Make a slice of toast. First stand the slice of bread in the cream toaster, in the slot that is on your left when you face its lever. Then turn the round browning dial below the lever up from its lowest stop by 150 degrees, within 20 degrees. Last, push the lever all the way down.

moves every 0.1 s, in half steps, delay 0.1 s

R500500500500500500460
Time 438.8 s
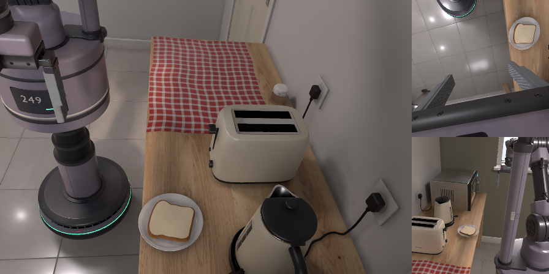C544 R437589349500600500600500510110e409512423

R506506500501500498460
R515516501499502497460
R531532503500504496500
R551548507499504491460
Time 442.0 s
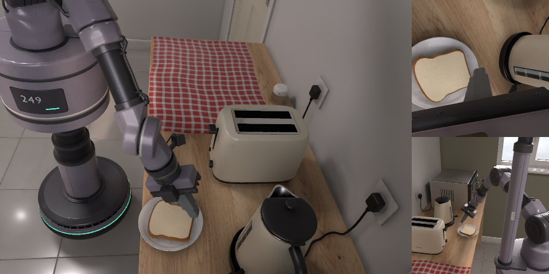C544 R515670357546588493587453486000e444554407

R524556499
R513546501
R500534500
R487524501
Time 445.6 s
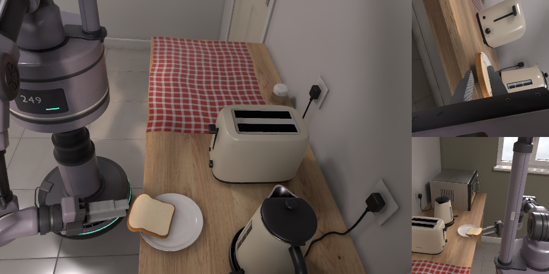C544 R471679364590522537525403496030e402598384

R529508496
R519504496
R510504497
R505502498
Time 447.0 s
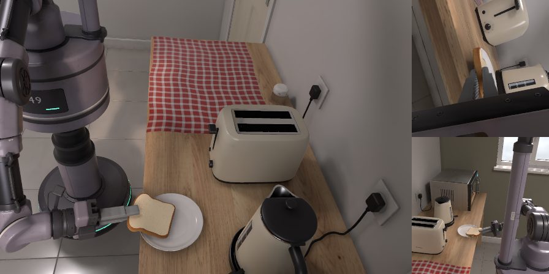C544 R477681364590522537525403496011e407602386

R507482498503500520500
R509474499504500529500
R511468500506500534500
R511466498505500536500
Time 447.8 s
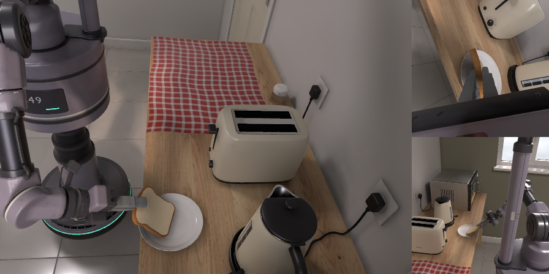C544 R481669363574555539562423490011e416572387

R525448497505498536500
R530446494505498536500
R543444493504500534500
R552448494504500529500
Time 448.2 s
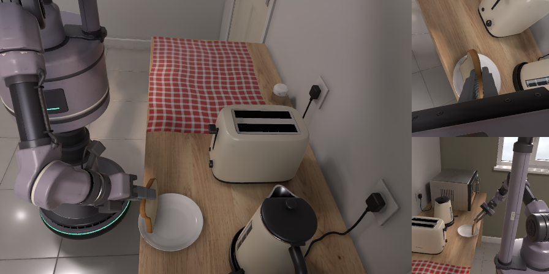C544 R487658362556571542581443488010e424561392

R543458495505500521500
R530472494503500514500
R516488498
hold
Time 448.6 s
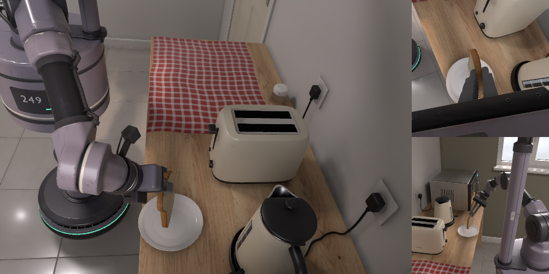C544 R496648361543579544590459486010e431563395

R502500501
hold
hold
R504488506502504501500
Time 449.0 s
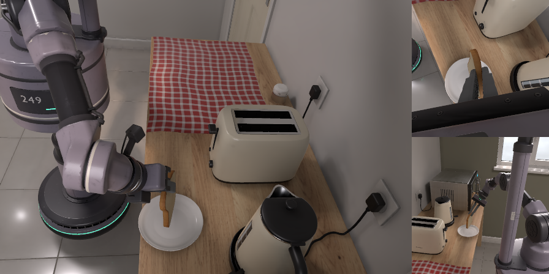C544 R497648361542579544590459486010e432563395

R512470513503512503500
R523446524504520506500
R531428531508528507500
R535418537510532508500
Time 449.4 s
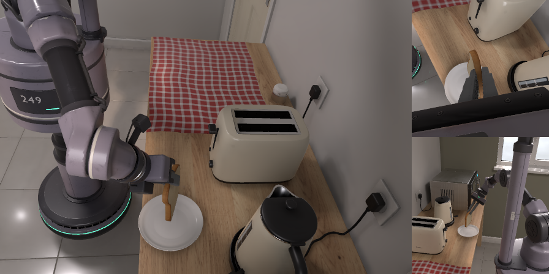C544 R500641363544579542590462477010e432555398

R536414540510534508500
R540420541510534508500
R545430545510534508500
R549444551510534508500
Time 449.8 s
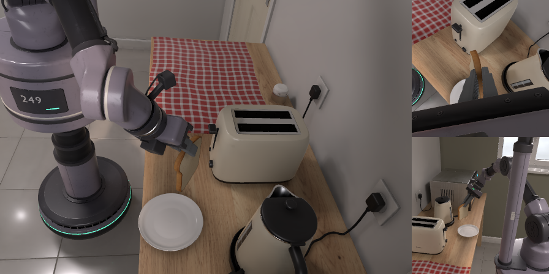C544 R508623372550580535582469452010e433537408

R553454557510534508500
R557466563508534507500
R560478566508534507500
R563488569510534508500
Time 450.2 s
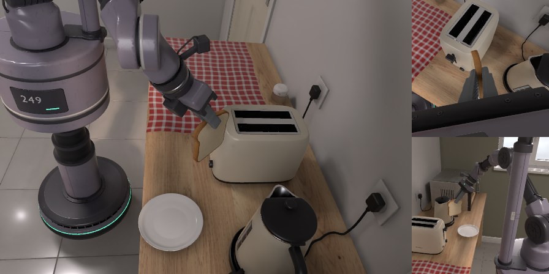C544 R520613384553581526568478430010e435526421

R567494571510536508500
R568496573508536507500
R568496575508534507500
R568498575510534508500
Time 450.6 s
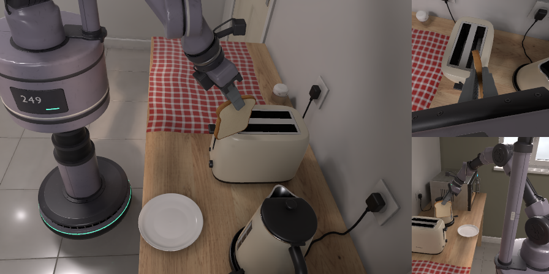C544 R535611400553583517548488413010e440522432

R566500573510536508500
R565498570508534507500
R560496566506532507500
R545498549505524504500
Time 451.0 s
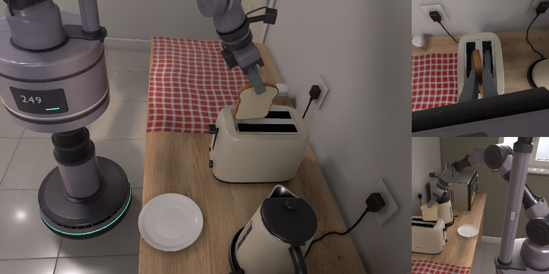C544 R549611416551586510524497403010e448523442

R529500530504514501500
R512500513502508501500
R503500503
hold
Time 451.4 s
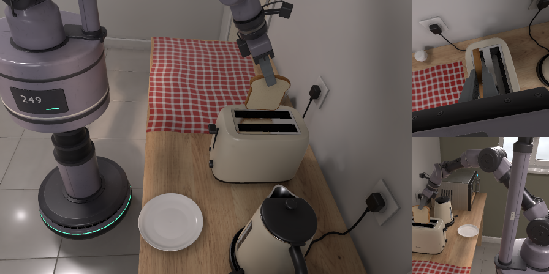C544 R556611424549587505511500401010e452526446

hold
hold
hold
hold
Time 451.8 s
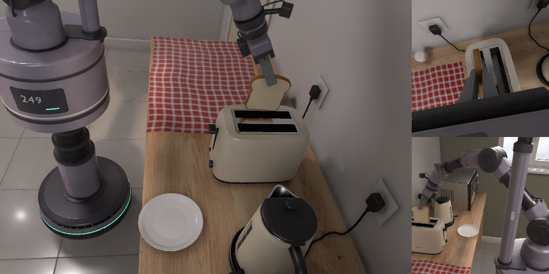C544 R557611424550587505510500401010e452526446

hold
hold
R499508502
R499516502
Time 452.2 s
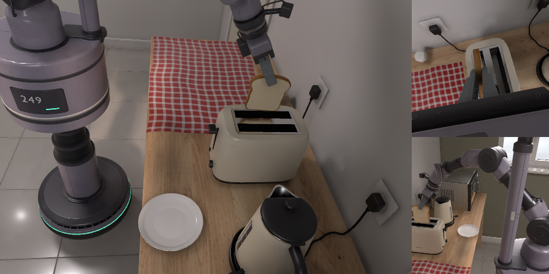C544 R557611424550587505511500401010e452526446

R500528504
R500540504
R499550502
R500554500
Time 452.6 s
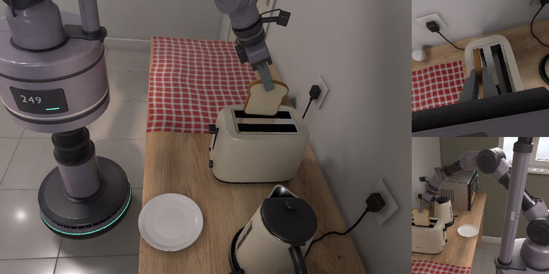C544 R557617425549587505511500401010e453527446

R500554500
R500550500
R500540500
R498530499
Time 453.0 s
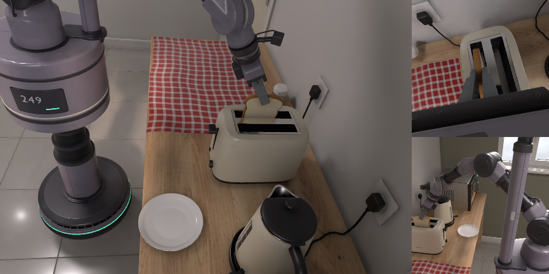C544 R557629425549587505511500401010e457532445

R498520499
R500510500500498500532
R500504500
R500502500
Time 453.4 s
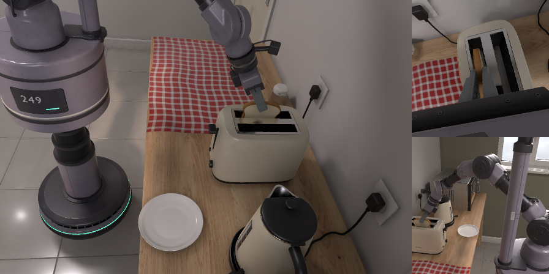C544 R557634425549587506511500401010e458534444

hold
hold
hold
hold
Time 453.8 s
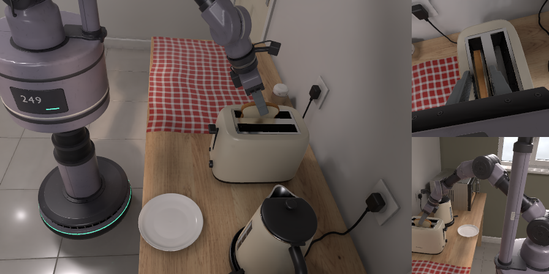C544 R557634425549587506511500401042e458534444

hold
R500484500
R498468499
R489454496499500497500
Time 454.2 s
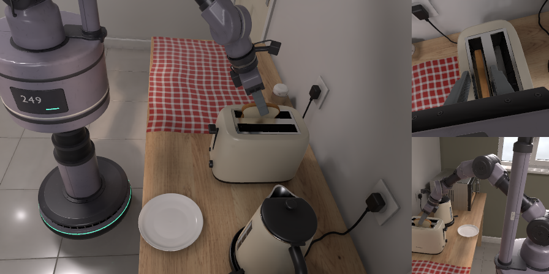C544 R557633425549587506511500401042e458533444

R474448490497500497500
R447466477494500493500
R421490466491498490500
R409500459487496489500
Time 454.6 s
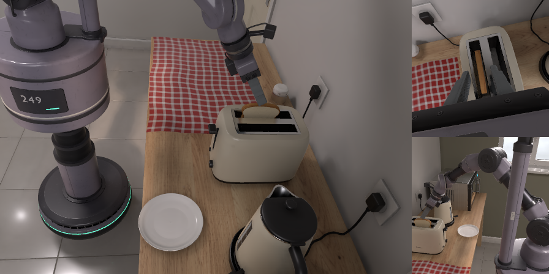C544 R550624422553585503511497401042e450525445

R405504457487498489500
R404510459488498491500
R406514460486498491500
R419526465486498491500
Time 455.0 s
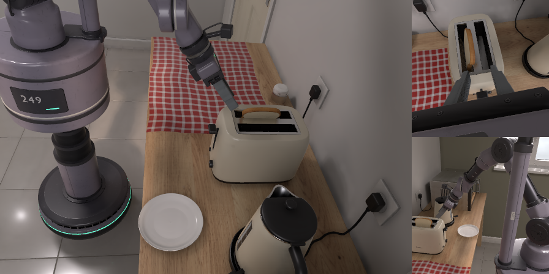C544 R530624414560580497513487402042e438515443

R433538472488498491500
R453554482487498489500
R469568486487498489500
R486582492485498488500
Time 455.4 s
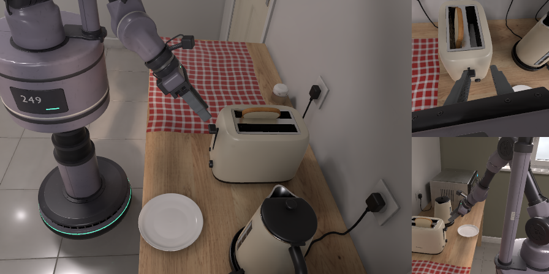C544 R515632408567574491513477404042e434514439

R500594500485498488500
R506600502485498488500
R507602505487498489500
R508598507487498489500
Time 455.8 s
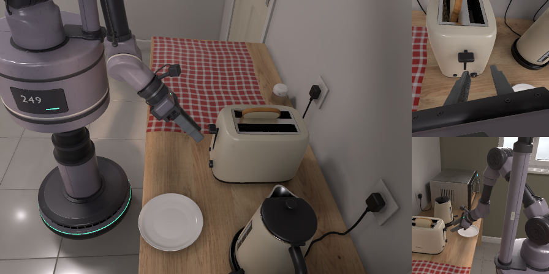C544 R514652407573566485512466407042e447529429

R508590507487498489500
R506568507491498490500
R504542506494498493500
R502520505
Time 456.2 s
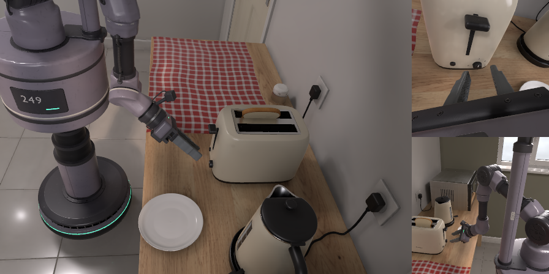C544 R515671408578559481510457410042e458551424

hold
R502500501
hold
hold
hold
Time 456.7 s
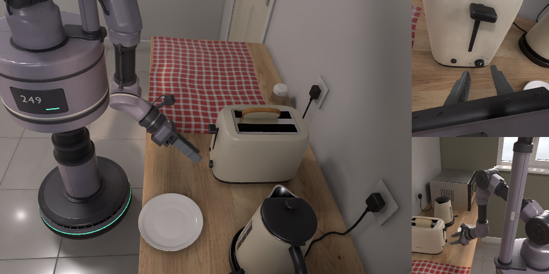C544 R515673408579558480510456411042e459554424

R507506498
R514512497
R526518493
R533524491
R528522494
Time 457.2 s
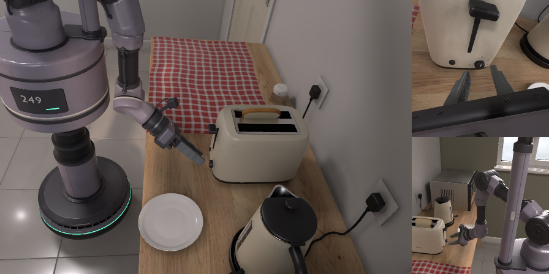C544 R519676407579558480510456411042e460557424

R519514495
R512508496
R507504498
hold
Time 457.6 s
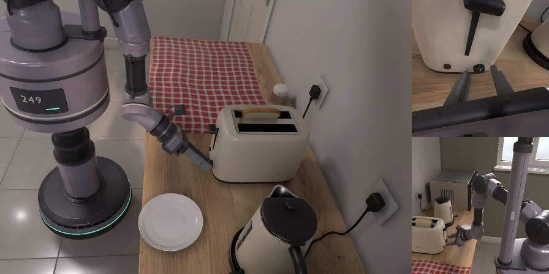C544 R524679406579558480510456411042e462561424

hold
R500500500500500500460
R500502500500500500460
R500502500500500500460
R500500500500500500461
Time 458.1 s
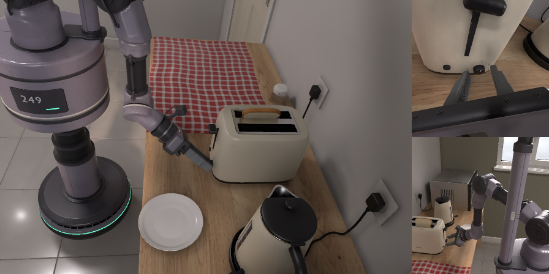C544 R524680406579558480510456411039e462561424

hold
hold
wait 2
R500500500516500502500
R500500500533500502500
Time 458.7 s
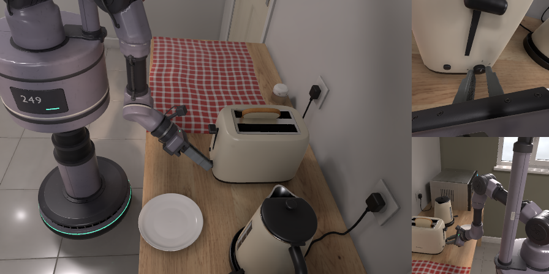C544 R524680406579559481510458410022e462561424

R499500502535500503500
R500500500535502503500
R501500503535502503500
R500498500535500503500
